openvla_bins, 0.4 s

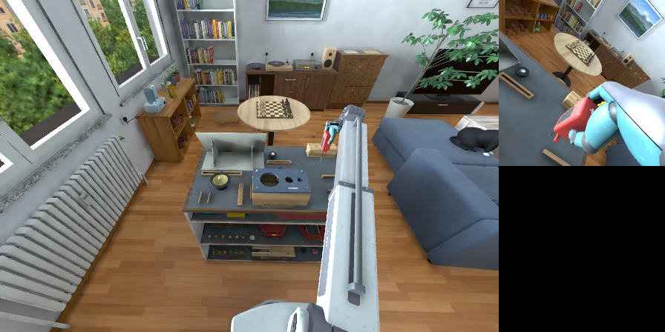R 427 -149 999, 0 73 68, 0 -68 73, 36, tips 15 20 122, 23 71 123, 6 71 123, -8 29 64, -17 31 56. Base. Camera 879, 0 -73 -69

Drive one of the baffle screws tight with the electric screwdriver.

105 120 97 127 134 133 60 128 128 128 128 128 128 128 128 128 128 128 128 128 128 128 128 128 128
